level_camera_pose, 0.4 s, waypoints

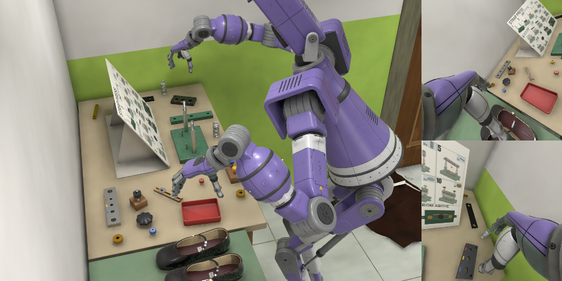R -156 987 1856, 0 100 0, -85 0 52, 75, tips 15 2 124, 24 91 126, 6 92 125, -10 40 66. L -63 927 1029, 0 100 0, 96 0 -28, 96, tips 15 12 123, 21 -106 124, 4 -106 125, -13 -107 122. Base. Camera 1155, -2 59 80, 100 3 0
R461747714500600500415500552075t500500500i500500500m500500500r500500500 L484732507500600500596500472096t500500500i500500500m500500500r500500500 B500500500

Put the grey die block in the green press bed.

R461753714500600500444500583071t500502500i500498500m500497500r500499501
